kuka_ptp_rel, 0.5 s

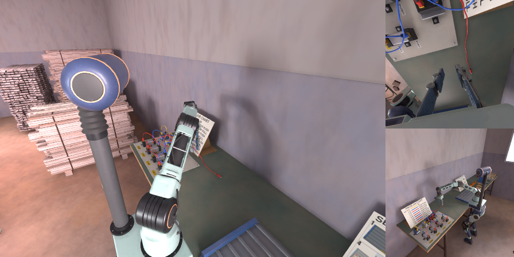R joints -40 57 28 47 -29 89 -30, 451 459 184, 0 -19 -98, 100 1 0, 36. Torso joints 368. Base. Camera -76 -413 818, 46 78 -43, 86 -51 -2

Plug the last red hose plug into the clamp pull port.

PTP_REL {A1 -2.52, A2 6.55, A3 -6.11, A4 -0.79, A5 -9.59, A6 3.57, A7 -10.84}
